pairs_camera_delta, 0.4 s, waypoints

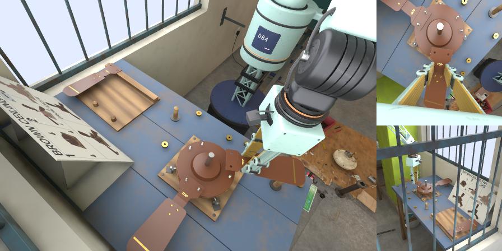R 178 102 563, -13 56 82, 13 -81 58, 35. Camera 610, 12 -58 -81

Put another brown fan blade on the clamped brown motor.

position x=+4 y=+21 z=+8 rotation rx=-1.3 ry=+0.0 rz=-0.3 grip=-10
